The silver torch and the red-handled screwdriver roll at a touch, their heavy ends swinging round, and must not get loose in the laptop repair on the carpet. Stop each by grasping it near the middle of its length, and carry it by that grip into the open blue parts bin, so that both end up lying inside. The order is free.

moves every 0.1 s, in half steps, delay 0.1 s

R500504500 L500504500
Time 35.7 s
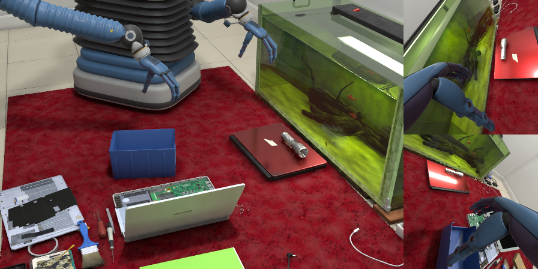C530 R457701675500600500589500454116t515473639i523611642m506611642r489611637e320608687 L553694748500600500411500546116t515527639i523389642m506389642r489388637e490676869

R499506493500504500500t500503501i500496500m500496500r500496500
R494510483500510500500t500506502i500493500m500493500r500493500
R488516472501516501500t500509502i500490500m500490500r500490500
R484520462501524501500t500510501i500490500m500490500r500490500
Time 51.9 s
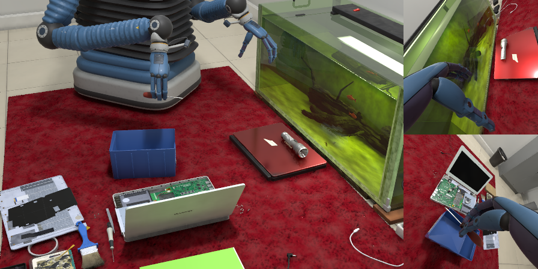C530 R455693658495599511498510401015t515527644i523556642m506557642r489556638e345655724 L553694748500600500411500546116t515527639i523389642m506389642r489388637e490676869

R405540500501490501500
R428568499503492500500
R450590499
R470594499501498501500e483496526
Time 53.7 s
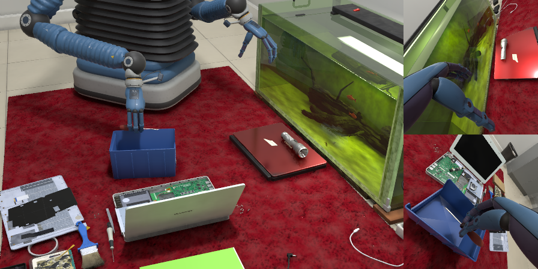C530 R436728658493599511509512401015t515527644i523557642m506557642r489556638e332651735 L553694748500600500411500546116t515527639i523389642m506389642r489388637e490676869

R499576501500488500500e501500496
R499590501
R499594501501498499500t500512500m500496498
R499588501
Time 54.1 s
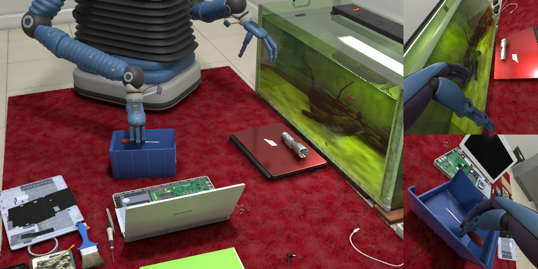C530 R436745659493599512514512402015t515527644i523556642m506557642r489556638e335653735 L553694748500600500411500546116t515527639i523389642m506389642r489388637e490676869

R500576500
R500562500e517514505
R500548500e513510501
R500534497
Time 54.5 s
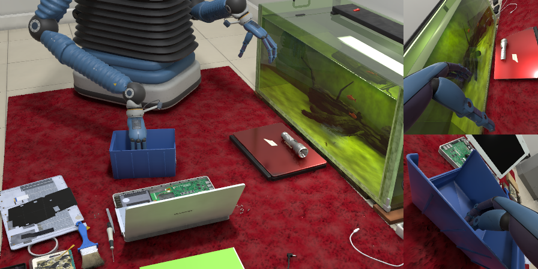C530 R436758659493599512514513402014t515527644i523556642m506556642r489556638e340657737 L553694748500600500411500546116t515527639i523389642m506389642r489388637e490676869

R500524500t500509500i500496499m500497499
Rt500503500i500499500m500499500r500499500
Rt500499500i500501500m500501500r500501500
hold
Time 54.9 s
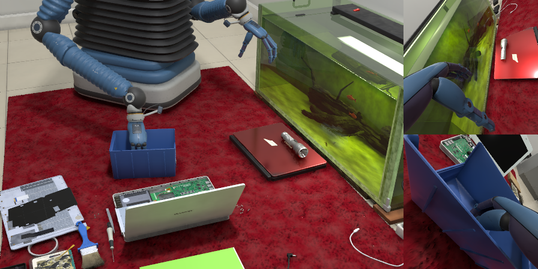C530 R436761659493599511514512402016t515525644i523557642m506557642r489556638e341657737 L553694748500600500411500546116t515527639i523389642m506389642r489388637e490676869

R500506500i500501500m500501500r500501500
Rt500499500i500502500m500501500r500501500
Rt500498500i500503500m500502500r500503500
Ri500504500m500502500
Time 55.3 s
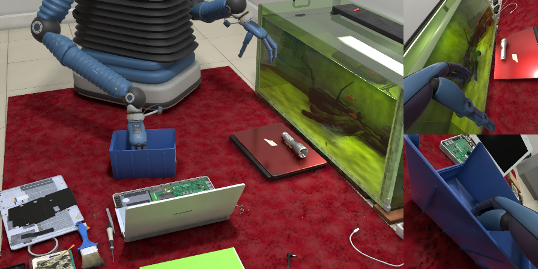C530 R436761659493599511514512402019t514524644i523558642m506559642r489558638e341657737 L553694748500600500411500546116t515527639i523389642m506389642r489388637e490676869

hold
Ri500503501
Ri500503501
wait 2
R500486500r500499500
R500466500
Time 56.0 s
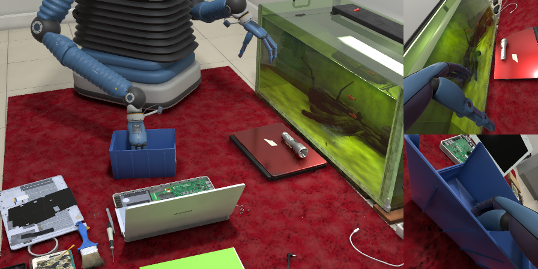C530 R436760659493599511514512402023t514523644i523562642m506560642r489560638e341657737 L553694748500600500411500546116t515527639i523389642m506389642r489388637e490676869

R501444499i500499500r500502500
R500430500i500498500e467474490
R500410497r500502500e462470485
R501400499500498500500t500498500i500501500m500502500r500502499e462468485
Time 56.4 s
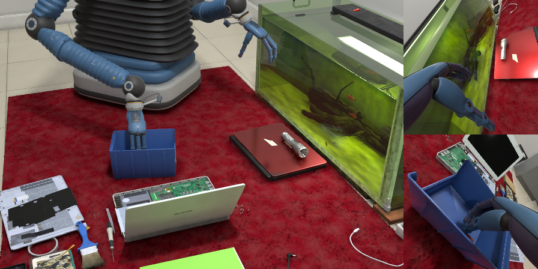C530 R436744658493599511514512402022t514523644i523560642m506560642r489561638e335652735 L553694748500600500411500546116t515527639i523389642m506389642r489388637e490676869

R507398501500496500500t500495500i500505500m500506500r500505499e466470481
R521398501500494500500t500491500i500508500m500509500r500508500e476474473
R552422504500482500500t500489500i500510500m500510500r500510500
R584450506500472500500t500489499i500511500m500510500r500510500
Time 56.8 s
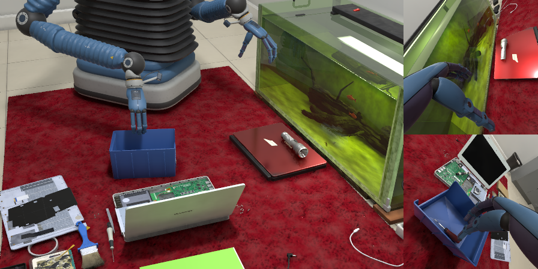C530 R442723659493599510521511403039t514514644i523568642m506569642r489570637e330648729 L553694748500600500411500546116t515527639i523389642m506389642r489388637e490676869

R603476509500466500500
R610492510500462500500
R612504509499462499500e557510430
R612510509499462499500
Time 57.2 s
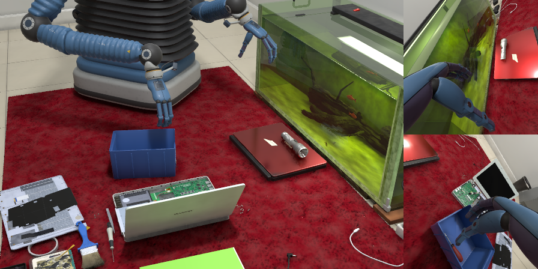C530 R464719661490599507546510412052t514508644i523576643m507575642r489576637e342650715 L553694748500600500411500546116t515527639i523389642m506389642r489388637e490676869

R612514509499462499500
R612516509500462497500
R610518510500462497500
R610520510500462497500
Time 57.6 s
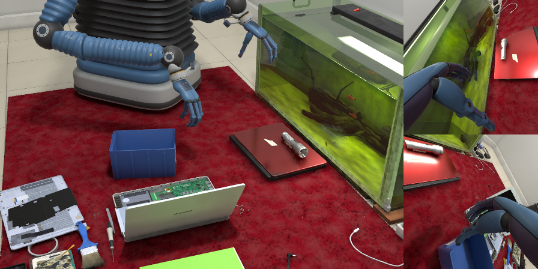C530 R488722663489599502569509428053t514508644i523576643m507576642r489576637e358653703 L553694748500600500411500546116t515527639i523389642m506389642r489388637e490676869

R612520511500462497500
R612520509500464497500
R612518509500464497500
R610518510500462497500
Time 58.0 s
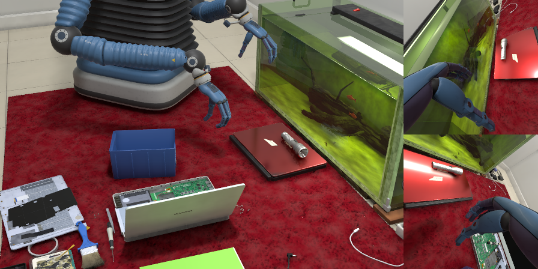C530 R512725666490599499586508450053t514508644i523576643m507576642r489576637e377655695 L553694748500600500411500546116t515527639i523389642m506389642r489388637e490676869

R610518510501462496500
R610520510501462496500
R610520510500462497500
R610518510500462497500
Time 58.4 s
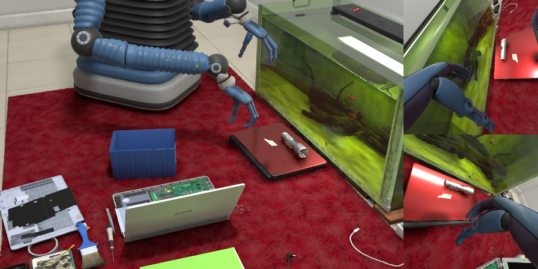C530 R536728668492600496597507476053t514508644i523576643m507576642r489576637e398655688 L553694748500600500411500546116t515527639i523389642m506389642r489388637e490676869

R610518507503464497500
R609520509503464497500
R608520510500464497500
R606522509500464497500
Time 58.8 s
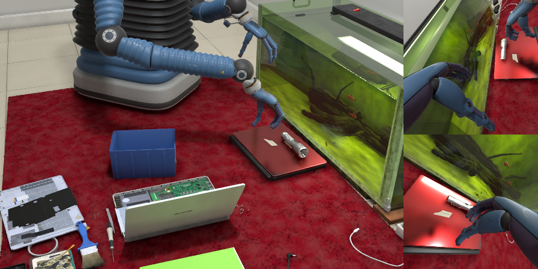C530 R559732670494600495600506503053t514508644i523576643m506576642r489576637e421652684 L553694748500600500411500546116t515527639i523389642m506389642r489388637e490676869

R598522509501466496500
R585524507500470497500
R569526506501476499500
R555526504501482499500
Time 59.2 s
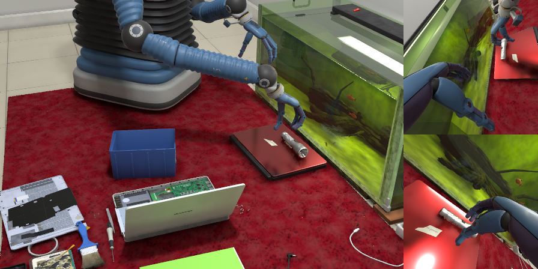C530 R578736672497600494597504526053t514508644i523576643m507576642r489576637e444648687 L553694748500600500411500546116t515527639i523389642m506389642r489388637e490676869

R535528501501488499500
R521528501500494500500
R508520500499498499500
hold
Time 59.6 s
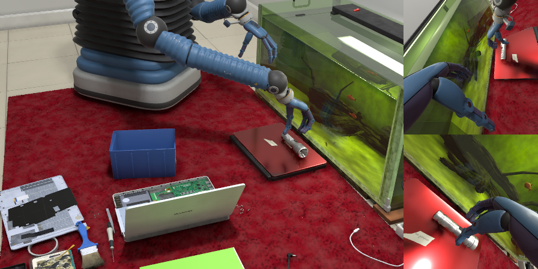C530 R584740672498600494595504531053t514508644i523576643m507576642r489576637e452647690 L553694748500600500411500546116t515527639i523389642m506389642r489388637e490676869

R499506499500500500500
hold
R499508499
R499520496
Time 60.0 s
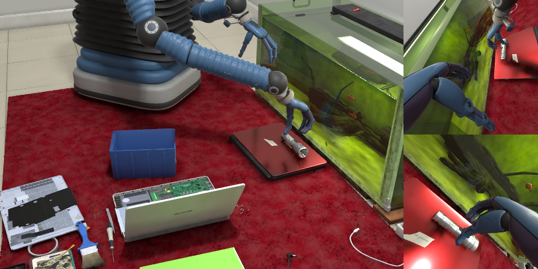C530 R583741672498600494595504531053t514508644i523576643m506576642r489576637e452647690 L553694748500600500411500546116t515527639i523389642m506389642r489388637e490676869

R499534496500498500500
R500546497
R500552497
R501550499
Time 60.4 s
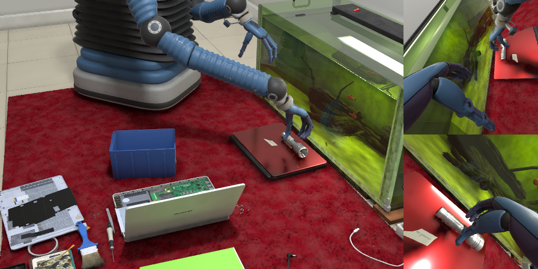C530 R583749672498600494595504532053t514508644i523576643m507576642r489576637e456648694 L553694748500600500411500546116t515527639i523389642m506389642r489388637e490676869

R499542499
R500530500
R501522499
R503514500
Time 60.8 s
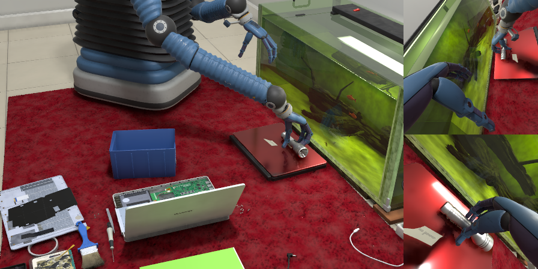C530 R583755671498600494595504532053t514508644i523576643m507576642r489576637e460648697 L553694748500600500411500546116t515527639i523389642m506389642r489388637e490676869

hold
hold
Rt500502500i500498500m499498500r500498500
Rt500505501i500494500m500494500r500495500
Rt500509501i500491500m500491500r500492500
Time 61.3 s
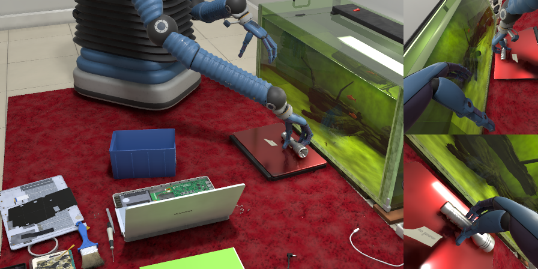C530 R583756671498600494595503532048t515510644i523574642m506573642r489574637e460648697 L553694748500600500411500546116t515527639i523389642m506389642r489388637e490676869

Rt500511501i500489500m500490500r500490500
Rt500511500i500489500m500490500r500489500
Rt500496500i500495500m500495500r500495500
Rt500502500i500498499m500499499r500499500
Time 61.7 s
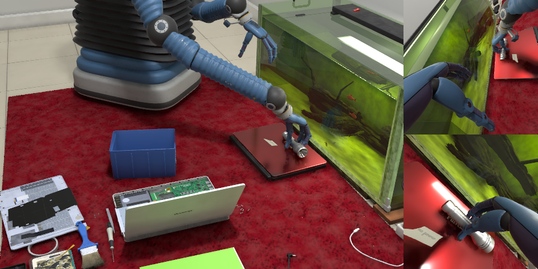C530 R583755672498600494595503532032t515517645i523565643m506563643r489564638e460648697 L553694748500600500411500546116t515527639i523389642m506389642r489388637e490676869

Rt501513501i499495497m500499498r500498499
Rt501525500i499492497m500497498r500497499
Ri499490497m500495498
R500506500i499487496m500492497r501495498
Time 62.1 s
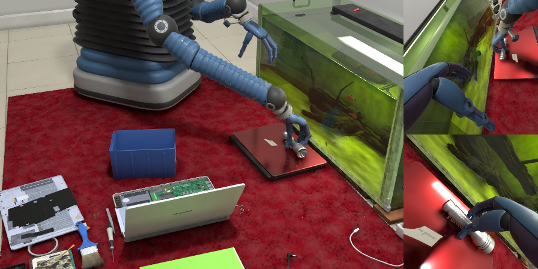C530 R583756671498600494595504532027t515523645i523566643m506565642r489565638e460648697 L553694748500600500411500546116t515527639i523389642m506389642r489388637e490676869

Ri498485495r501494498
hold
Rm499492497
hold
R500504500
R500490500
R499470499
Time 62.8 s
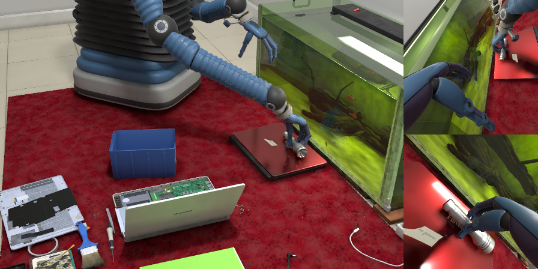C530 R583755672498600494595504532027t515523645i523565643m506564642r490564638e459649696 L553694748500600500411500546116t515527639i523389642m506389642r489388637e490676869

R497448497500502500500e457492464
R486436495500506500500
R459434493501514501500
R431442494500524503500
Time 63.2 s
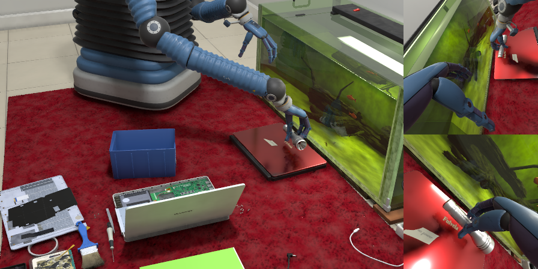C530 R581743671498600494596504529026t515523645i523565643m506564643r490564638e447648688 L553694748500600500411500546116t515527639i523389642m506389642r489388637e490676869

R414452488500530503500
R405464488501532504500t499516499i499486495
R401474487501534504500
R398482487501536504500
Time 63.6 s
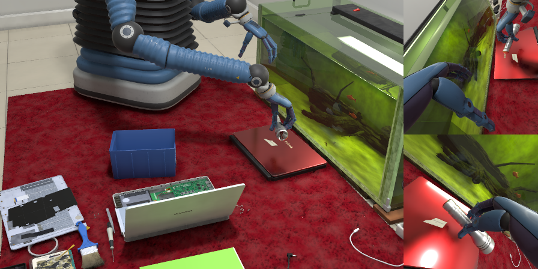C530 R561733669494600495600506508027t515523645i523565643m506564643r490564638e422650682 L553694748500600500411500546116t515527639i523389642m506389642r489388637e490676870

R397486486501536504500
R397490486501534504500
R398492487501534504500
R395494487501536507500
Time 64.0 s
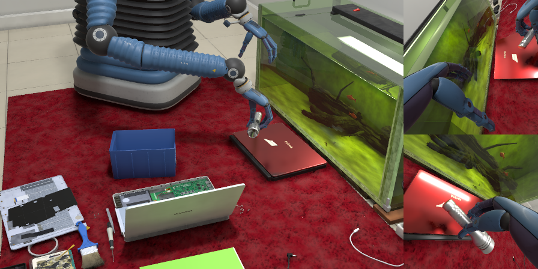C530 R539729666491600497598509481027t515523645i523565643m506564643r490564638e399651683 L553694748500600500411500546116t515527639i523389642m506389642r489388637e490676869

R395494487501536507500
R397492486501536504500
R397492486501534504500
R395494487503534506500
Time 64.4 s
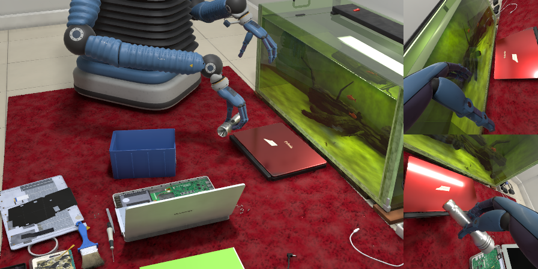C530 R516726663488599502589512456027t515523645i523565643m506564643r490564638e379650686 L553694748500600500411500546116t515527639i523389642m506389642r489388637e490676869

R395494487503536506500
R397492486501536504500
R397492486503534503500
R394494486504534504500
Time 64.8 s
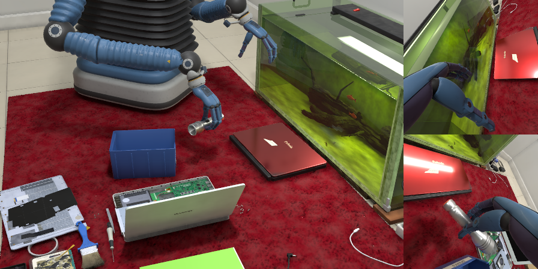C530 R494724660486599507574515435027t515523645i523565643m506564643r490564638e361647691 L553694748500600500411500546116t515527639i523389642m506389642r489388637e490676869

R394494486504536504500
R395494487504536504500
R397496486504534504500e427474529
R399498486503532503500e432474529
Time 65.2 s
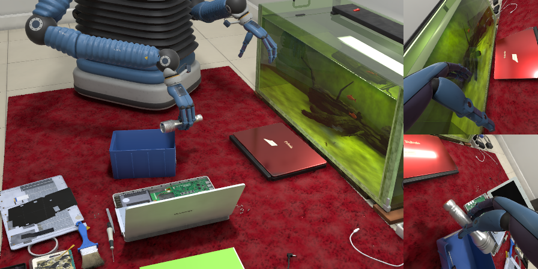C530 R471722658487598514554519418027t515523645i523565643m506564643r490564638e345642698 L553694748500600500411500546116t515527639i523389642m506389642r489388637e490676869

R408502488503530503500e441478532
R419504491503528503500e451482533
R433508491503524503500
R445514491503518503500
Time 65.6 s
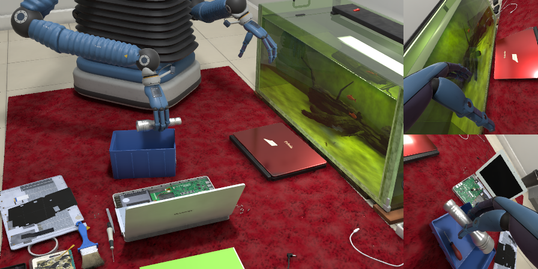C530 R452721655490598519535521409027t515523645i523565643m506564643r490564638e334639705 L553694748500600500411500546116t515527639i523389642m506389642r489388637e490676869

R463520495500512503500
R480522497500506503500
R490516499
R499508499
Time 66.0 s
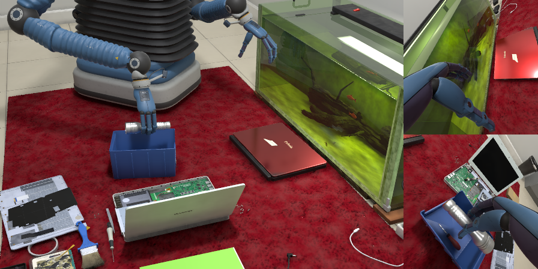C530 R445725655490597520527522406027t515523645i523565643m506564643r490564638e332639708 L553694748500600500411500546116t515527639i523389642m506389642r489388637e490676869

hold
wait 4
R501502499
hold
hold
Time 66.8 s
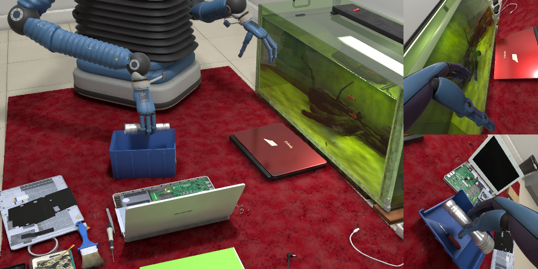C530 R445725654490597520527522406027t515523645i523565643m506564643r490564638e332639708 L553694748500600500411500546116t515527639i523389642m506389642r489388637e490676869

hold
R499520501501496499500
R497538500503490497500
R497560500503490497500
R497574500503492497500
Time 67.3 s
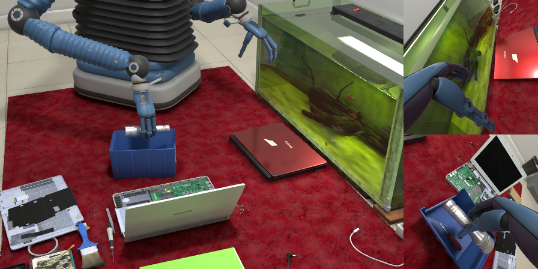C530 R445730654490597521532523408027t515523645i523565643m506564643r490564638e332640708 L553694748500600500411500546116t515527639i523389642m506389642r489388637e490676869

R499586501
R500588500e524526510
R501582499500500500500e524524510
R500572500
